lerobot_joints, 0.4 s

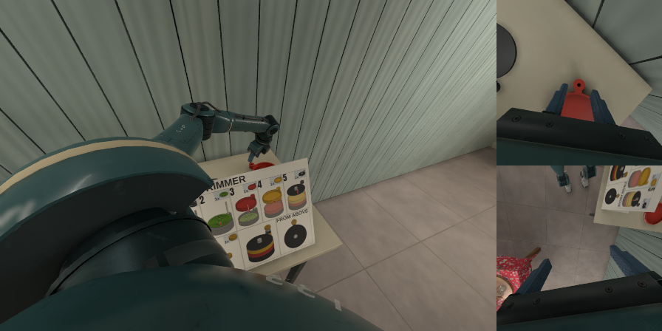R joints 142 7 -124 61 -35 98 -138, 479 -61 1342, 0 0 -100, 0 100 0, 110. L joints 78 54 -99 59 74 -77 -70, 514 529 913, -7 34 -94, 99 16 -1, 43. Torso joints 481. Base. Head 50 41. Camera 84 64 1417, 49 57 -66, 76 -65 0
{"right_j1.pos": 141.5, "right_j2.pos": 6.8, "right_j3.pos": -124.0, "right_j4.pos": 61.0, "right_j5.pos": -35.0, "right_j6.pos": 98.0, "right_j7.pos": -138.0, "right_grip.pos": 100, "left_j1.pos": 77.7, "left_j2.pos": 53.5, "left_j3.pos": -99.1, "left_j4.pos": 59.2, "left_j5.pos": 73.6, "left_j6.pos": -76.8, "left_j7.pos": -69.8, "left_grip.pos": 39, "t1.pos": 481.0, "forward.pos": 0.0, "left.pos": 0.0, "turn_left.pos": 0.0, "pan.pos": 49.7, "tilt.pos": 41.3}

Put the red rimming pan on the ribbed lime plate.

{"right_j1.pos": 141.5, "right_j2.pos": 6.8, "right_j3.pos": -124.0, "right_j4.pos": 61.0, "right_j5.pos": -35.0, "right_j6.pos": 98.0, "right_j7.pos": -138.0, "right_grip.pos": 100, "left_j1.pos": 76.5, "left_j2.pos": 51.2, "left_j3.pos": -98.9, "left_j4.pos": 55.1, "left_j5.pos": 73.7, "left_j6.pos": -77.3, "left_j7.pos": -66.9, "left_grip.pos": 39, "t1.pos": 481.1, "forward.pos": -0.1, "left.pos": 0.0, "turn_left.pos": 0.0, "pan.pos": 49.6, "tilt.pos": 41.3}
